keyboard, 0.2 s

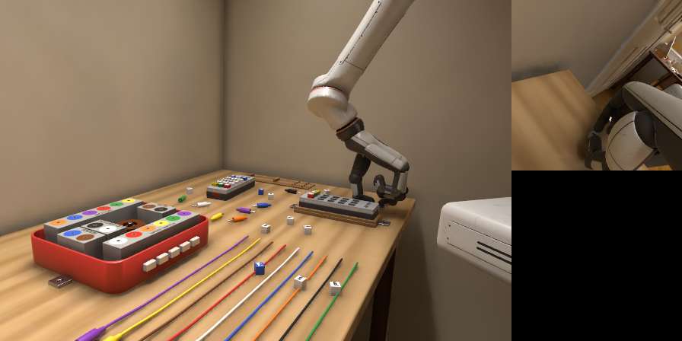R 300 272 870, 0 100 1, 99 0 -11, 0, tips 24 50 155, 26 80 158, 9 62 105, -14 57 94, -30 56 84. Base. Camera 281, 1 21 98, 100 -3 0

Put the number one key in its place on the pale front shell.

> a5 r12 s2 q2 thumb 1 3 -1 index 1 -1 -2 middle 0 0 -2 ring 0 0 -2 little 0 0 -2
